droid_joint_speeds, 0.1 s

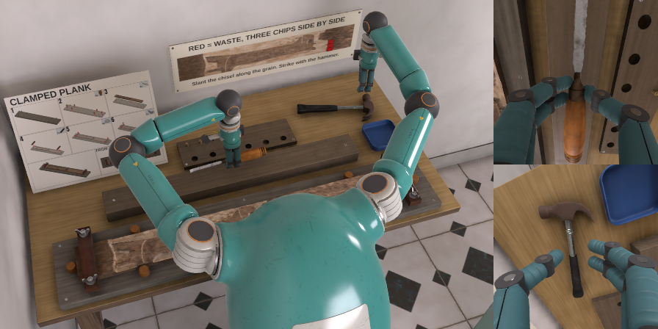R joints 107 77 -53 61 87 -107 -152, 604 -447 111, 0 0 -100, -95 31 0, 30, tips 0 -24 146, 12 23 147, -12 23 147. L joints 117 50 -63 110 -82 100 86, 450 52 74, 0 1 -100, 100 -1 0, 12, tips 0 16 145, 12 -11 146, -12 -15 147. Torso joints 334. Base. Camera -617 343 1376, 61 -20 -77, -30 -95 0

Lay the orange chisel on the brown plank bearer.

[-0.35, -0.13, 0.00, -0.04, -0.06, 0.37, -0.02, 0.76, 0.000, 0.000, 0.000, 0.000, 0.000, 0.000, 0.000, 0.000, 0.000, -0.03, -0.30, -0.12, -0.14, -0.17, -0.09, 0.11, 1.00, 0.000, 0.000, 0.000, 0.000, 0.000, 0.000, 0.000, 0.000, 0.000, 0.000, 0.000, 0.000, 0.00]
